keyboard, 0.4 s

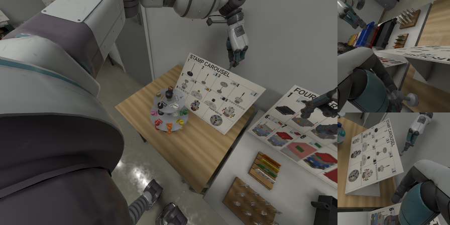R 454 306 167, 11 99 3, -28 0 96, 16, tips 21 33 153, 23 83 154, 9 55 93. L 344 355 552, 33 94 8, -23 0 97, 6, tips 21 -40 153, 24 -77 154, 9 -55 79. Base. Head 44 57. Camera 620, 0 84 54, 100 0 0

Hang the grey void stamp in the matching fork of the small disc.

L> a36 r79 s31 q1 x6
